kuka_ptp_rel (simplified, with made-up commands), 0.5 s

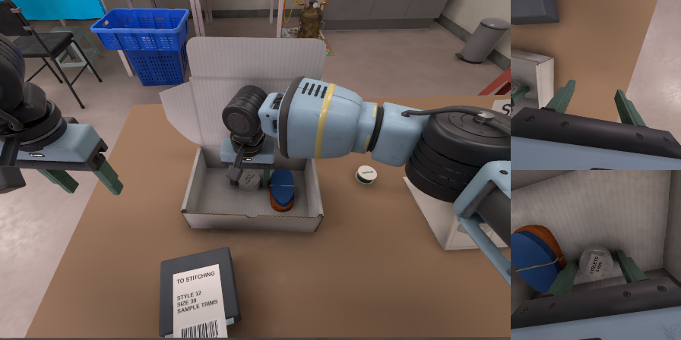R joints 112 6 -94 73 83 -83 71, 544 15 20, 0 1 -100, 5 100 1, 70. L joints 137 61 -100 123 -82 89 -122, 431 277 161, 1 0 -100, 5 100 0, 70. Torso joints 351. Base. Head 0 52. Camera 209 0 485, 62 0 -78, 0 -100 0

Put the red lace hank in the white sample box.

R: PTP_REL {A1 8.49, A2 5.77, A3 5.27, A4 12.60, A5 6.61, A6 -8.19, A7 5.92}
L: PTP_REL {A1 -0.10, A2 -0.10, A3 -0.07, A4 -0.02, A5 -0.08, A6 -0.08, A7 0.07}
